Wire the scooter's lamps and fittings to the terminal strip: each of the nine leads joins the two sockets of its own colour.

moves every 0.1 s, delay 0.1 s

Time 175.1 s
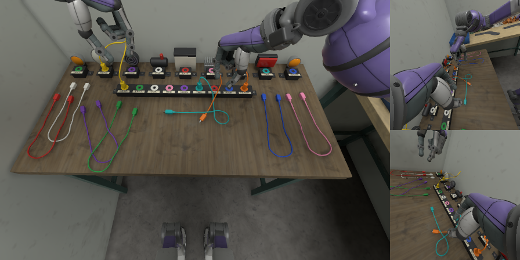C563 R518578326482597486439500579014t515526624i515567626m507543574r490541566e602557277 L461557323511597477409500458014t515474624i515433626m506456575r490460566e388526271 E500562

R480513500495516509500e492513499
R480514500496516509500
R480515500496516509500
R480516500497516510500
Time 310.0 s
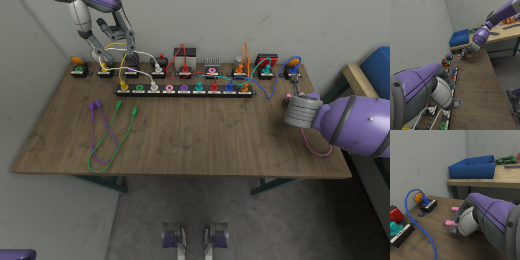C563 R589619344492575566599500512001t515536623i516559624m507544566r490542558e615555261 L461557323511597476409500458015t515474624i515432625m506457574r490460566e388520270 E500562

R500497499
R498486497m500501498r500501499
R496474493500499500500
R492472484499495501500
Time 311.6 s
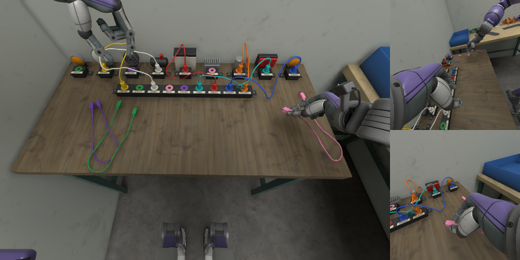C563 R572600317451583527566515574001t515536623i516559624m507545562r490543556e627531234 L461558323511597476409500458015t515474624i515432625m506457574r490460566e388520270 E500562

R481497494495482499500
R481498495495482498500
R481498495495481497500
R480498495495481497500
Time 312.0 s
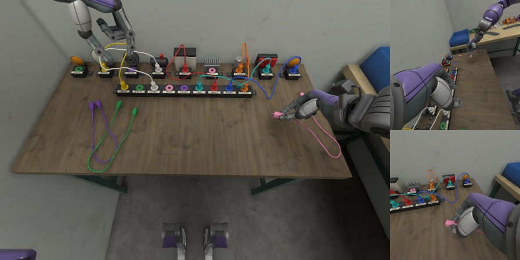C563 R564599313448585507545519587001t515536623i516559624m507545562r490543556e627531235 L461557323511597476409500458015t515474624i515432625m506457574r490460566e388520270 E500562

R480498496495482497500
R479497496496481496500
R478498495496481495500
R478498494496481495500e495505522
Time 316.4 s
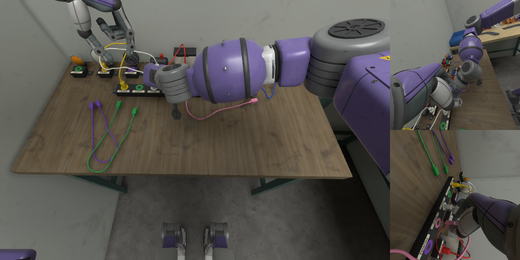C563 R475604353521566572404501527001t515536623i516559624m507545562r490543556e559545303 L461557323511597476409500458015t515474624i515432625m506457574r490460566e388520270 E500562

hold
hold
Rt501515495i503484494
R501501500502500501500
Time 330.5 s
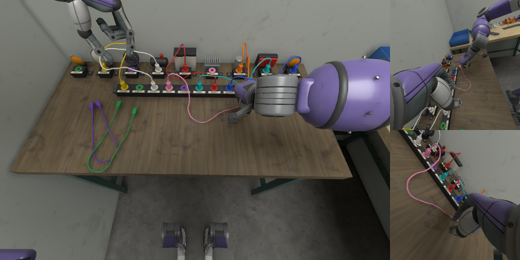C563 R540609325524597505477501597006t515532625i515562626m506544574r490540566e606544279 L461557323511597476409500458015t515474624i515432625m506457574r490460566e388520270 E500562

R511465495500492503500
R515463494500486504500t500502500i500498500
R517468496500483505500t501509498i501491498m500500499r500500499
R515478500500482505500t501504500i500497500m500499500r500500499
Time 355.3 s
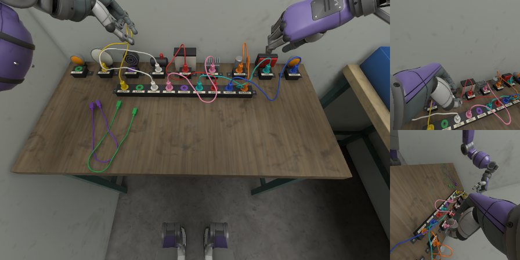C563 R553565336495588547401502486014t515527624i515568626m506543574r490540566e621529260 L458567355557582502501502400015t515474624i515432625m506457574r490460566e400564271 E500562

R517490476495499500500 L497508500500481498500
R509494488 L497509499501481498500
L498511497501481498500
R500500500 L498511495500481499500
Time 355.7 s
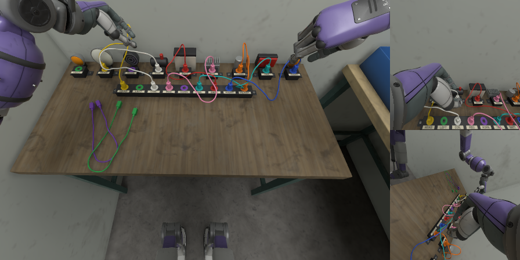C563 R561561325496591542401502486014t515527624i515568626m506543574r490540566e624527250 L457571356558580519529502404015t515474624i515432625m506457574r490460566e399568267 E500562

L498510494500481499500
L498511493500481499500
L498512491500481500500
L498513489499481500500
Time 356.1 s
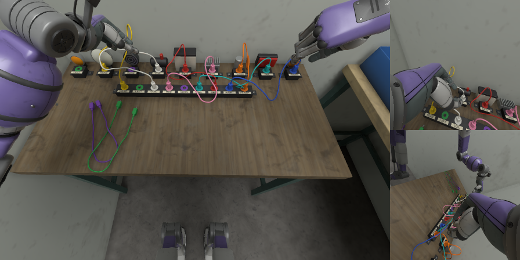C563 R561561325496591541401501486014t515527624i515568626m506543574r490540566e624527250 L456575354551578535555502416015t515474624i515432625m506457574r490460566e402574264 E500562

L498513487499481500500
L498514486499481500500e511512498
L498515484499481501500e512511498
L498516482499481501500e514513498
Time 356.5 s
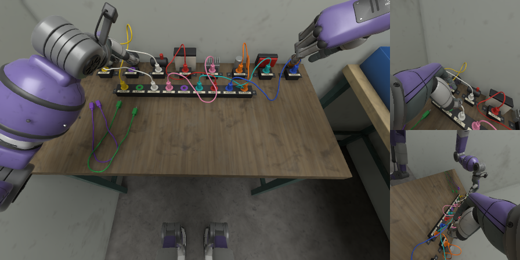C563 R561561325496591541401501486014t515527624i515568626m506543574r490540566e624527250 L454581349540579547576501435015t515474624i515432625m506457574r490460566e407580263 E500562

L498518480498481501500e516514497
L498521478498481501500e516515495
L498521476498481501500e515514493
L498525473497481500500
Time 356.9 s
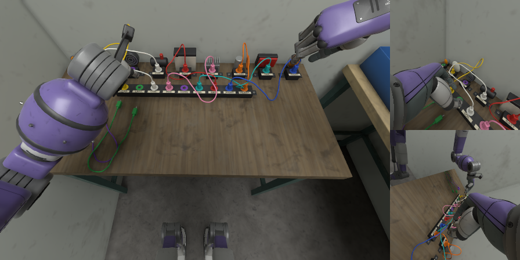C563 R561561325496591541401501486014t515527624i515568626m506543574r490540566e624527250 L452588341524580555591501459015t515474624i515432625m506457574r490460566e413586261 E500562

L497527472497481500500e527525480
L497533471497482501500e532530469
L497539472497485501500e528526464
L498538481498491500500e521518465
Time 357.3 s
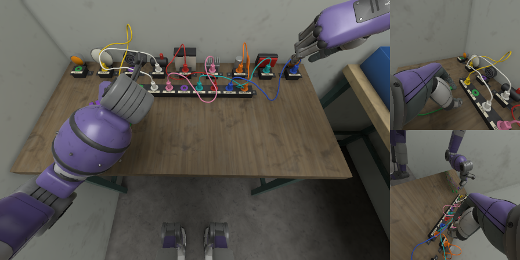C563 R561561325496591541401501486014t515527624i515568626m506543574r490540566e624527250 L451600329509582557599500485015t515474624i515432625m506457574r490460566e423595253 E500562

L499531491e517513469
L499519496e511507481
hold
hold
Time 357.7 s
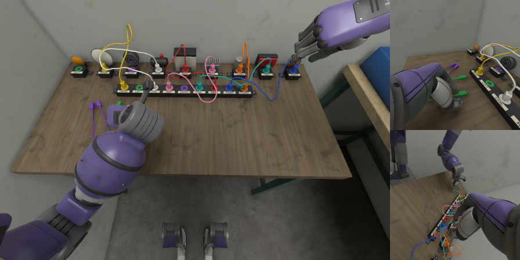C563 R561561325496591541401501486014t515527624i515568626m506543574r490540566e624527250 L450613324504583556600499493015t515474624i515432625m506457574r490460566e430601240 E500562

hold
hold
L497504505500501500500e504502497
L494508509500502500500e507503493
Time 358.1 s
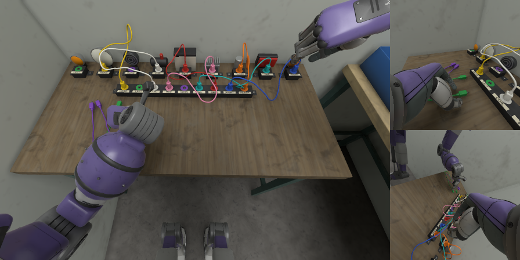C563 R561561325496591541401501486014t515527624i515568626m506543574r490540566e624527250 L450613324504583556600500493015t515474624i515432625m506457574r490460566e430601240 E500562

L493511510
L493512509t499498500i500502500
L495512506t500498500
L498510504t500492498i501508498m500500499r500500498
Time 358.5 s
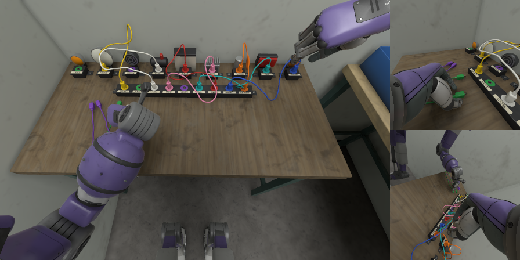C563 R561561325496591541401501486014t515527624i515568626m506543574r490540566e624527250 L447618328505583556600500491013t515473624i515433625m506457574r490460566e432602238 E500562

Lt500501500i500501500m500500501r500500499
L500502500t501495499i501505499m500500499r500500499
L500501500t500492498i501508498m500500497r500500497
Lt501486496i502514496
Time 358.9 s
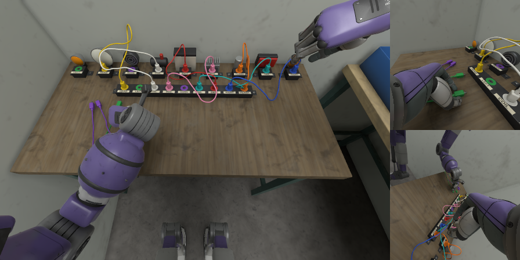C563 R561561325496591541401501486014t515527624i515568626m506543574r490540566e624527250 L447620328505583556600500491007t516469623i516438624m506457573r490460565e432602238 E500562

Lt501486496i502513496m500500497r500500497
Lt500493498i501506498m500500497r500500497
Lt500497500i500502500m500500497
L500500500m500500497r500499497
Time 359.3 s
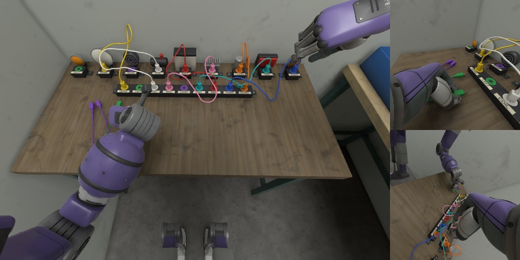C563 R561561325496591541401501486014t515527624i515568626m506543574r490540566e624527250 L447620329505583556600500491002t516465623i516441624m506457569r490460561e432602238 E500562

Lt500496499i500504499m500500497r500499497
Lt500495499i501506499m500500497
Lm500500497r500499498
L500498500t500494499m500499498
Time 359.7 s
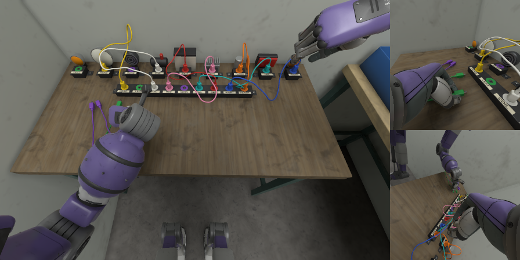C563 R561561325496591541401501486014t515527624i515568626m506543574r490540566e624527250 L447620329505583556600500491002t516466623i516441625m506457565r490458557e432602238 E500562

L501486499500501501500t500493498i500507498r500499499
L501473498499502502500m500499499r500499499
L502466495494505505500i501507498m500499499e506499513
L503465491490508509500e514501514
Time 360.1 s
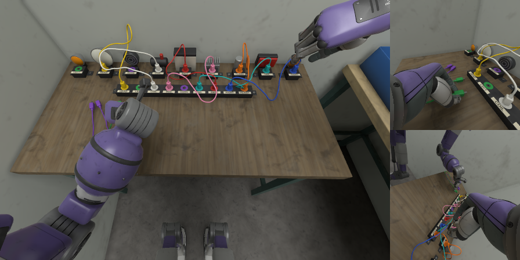C563 R561561325496591541401501486014t515527624i515568626m506543574r490540566e624527250 L447612328505584554599502489002t516465623i516441625m507455563r490457556e432602240 E500562

L504466489488509511500t500492498i501508497e519502514
L504469488488509512500t501490497i502510496e526503510
L504472488489509513500t501488497i502512496e536504505
L504474488489509513500t501486495i502513495e541504502
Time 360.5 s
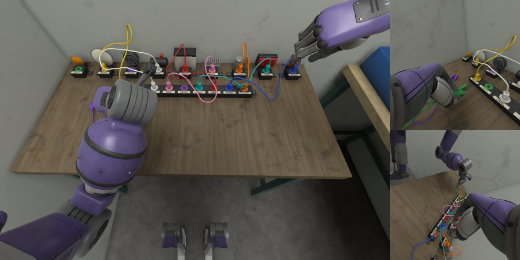C563 R561561325496591541401501486014t515527624i515568626m506543574r490540566e624527250 L448599322497592539596514475002t516465624i516441624m507455563r490457556e440603245 E500562

L504475488489509514500t502484495i502515495e538502504
L503476490489509514500t502483494i503517493e531499506
L503476492490509514500e525497508
L503474493491509515500t501486495i502515494e520496510
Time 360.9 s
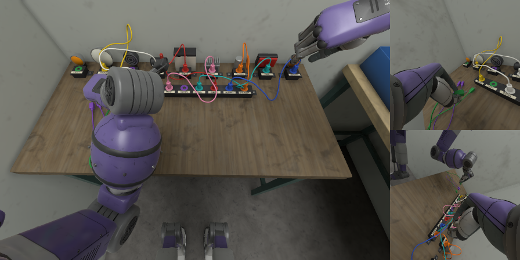C563 R561561325496591541401501486014t515527624i515568626m506543574r490540566e624527250 L449588317483595526587527459002t516464624i517441625m507455563r490457556e456603247 E500562

L503473493491509515500t501492497i500509497e516495512
L502474494491509515500t501494498i500507498e512495512
L502473494491509515500t501493498e509494513
L502472493492509516500e507494514
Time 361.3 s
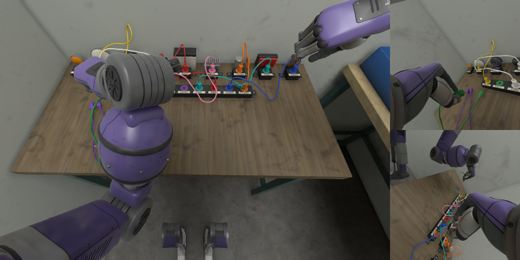C563 R561561325496591541401501486014t515527624i515568626m506543574r490540566e624527250 L450576314465592517573538444003t516465624i516441625m507455563r490457556e463601252 E500562

L502471493492510515500e506494514
L502473495492510515500e503494515
L504483504493510515500e494495514
L505495514493510514500e483497512
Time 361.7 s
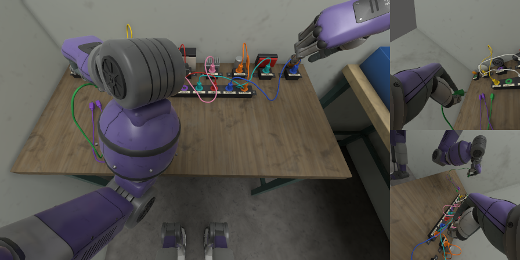C563 R561561325496591541401501486014t515527624i515568626m506543574r490540566e624527250 L450564311447584513555545430003t516465624i516441625m507455563r490457556e465598258 E500562

L506508523492511513500
L506519527492512513500t501492498i502509498
L507524527492513512500
L507525527491513511500t501490497i502511496
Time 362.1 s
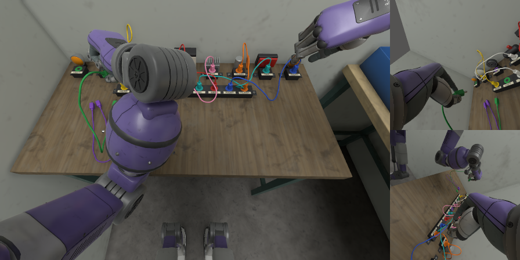C563 R561561325496591541401501486014t515527624i515568626m506543574r490540566e624527250 L452568321433573514533545417003t516465624i516441625m507455563r490457556e459598260 E500562

L506526526491513510500t501487496i502512495
L504527525490514509500t501485495i502514494e480501498
L501528522489514508500t501483494i502515494e477500500
L498528520489513508500t501481493i502517493
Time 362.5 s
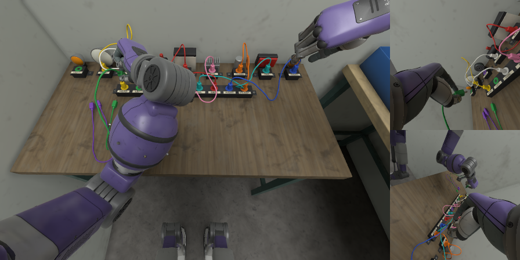C563 R561561325496591541401501486014t515527624i515568626m506543574r490540566e624527250 L454579332426565517509535407002t516465624i517442625m507455563r490457556e452599258 E500562

L497529518488513507500
L495530518487513507500
L494529519487513506500
L495528521488512506500
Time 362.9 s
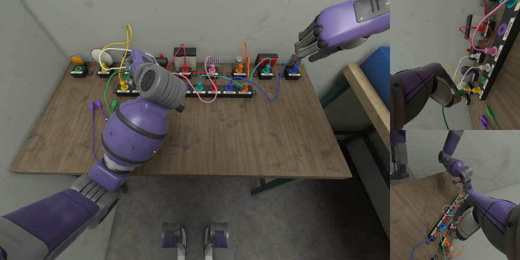C563 R561561325496591541401501486014t515527624i515568626m506543574r490540566e624527250 L452591340422559520488517402002t516465624i516442625m507455563r490457556e444599257 E500562

L497521521490509505500
L498515519492507504500
L499510516495505502500
L499510513497503501500t501485495i502514495
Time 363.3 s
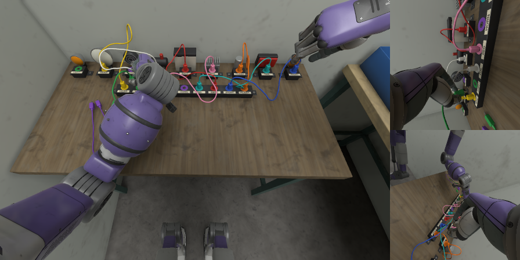C563 R561561325496591541401501486014t515527624i515568626m506543574r490540566e624527250 L450599349420557521475502403002t516465624i516442625m507455563r490457556e441597260 E500562

L500510512t501491497i501508497
L500511511500501500500t500492498i501507498
L500511511
L500511509
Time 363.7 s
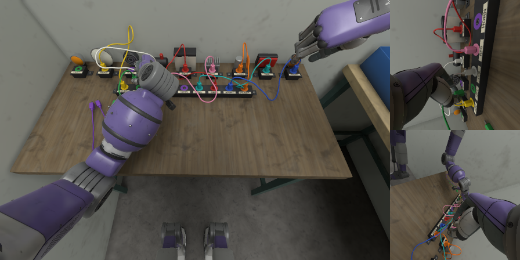C563 R561561325496591541401501486014t515527624i515568626m506543574r490540566e624527250 L450604354420556522473500404003t516465624i516441625m507455563r490457556e441596262 E500562

L500507505
hold
hold
L500500500
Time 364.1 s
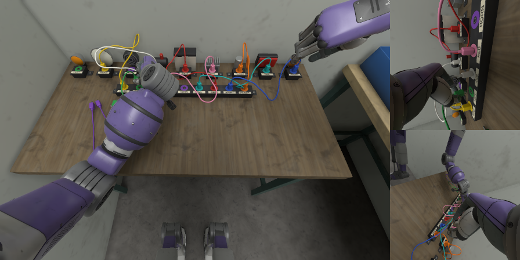C563 R561561325496591541401501486014t515527624i515568626m506543574r490540566e624527250 L450606356421556522473500404003t516465624i516441625m507455563r490457556e441596263 E500562

hold
hold
hold
hold
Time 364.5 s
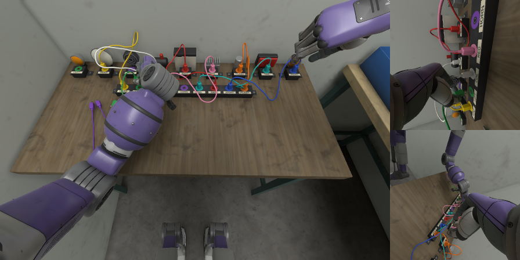C563 R561561325496591541401501486014t515527624i515568626m506543574r490540566e624527250 L450606356421557522473500404003t516465624i516441625m507455563r490457556e441596263 E500562

hold
hold
hold
hold
L501505499500500505500
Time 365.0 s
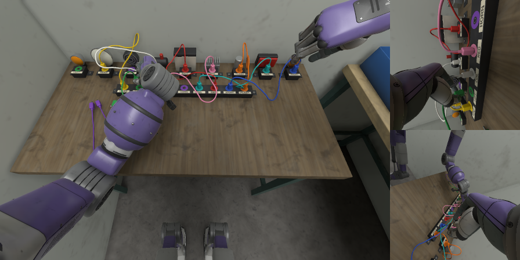C563 R561561325496591541401501486014t515527624i515568626m506543574r490540566e624527250 L450606356421557522473500404003t516465624i516441625m507455563r490457556e441596263 E500562

L501509497501500508500
L501509497501500506500
L500506499501500502500t500489497i501510497e497500499
L500506499502500498500t500487496i502512496
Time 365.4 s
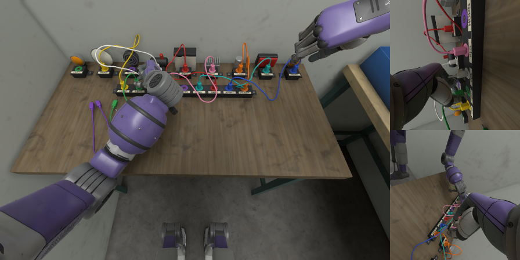C563 R561561325496591541401501486014t515527624i515568626m506543574r490540566e624527250 L450609355416550523473499404003t516465624i516441625m507455563r490457556e442597262 E500562

L499505498503500496500t501486495i503514495
L499504498t502484494i503516494
Lt502482494i503518493
Lt503482493i503520492
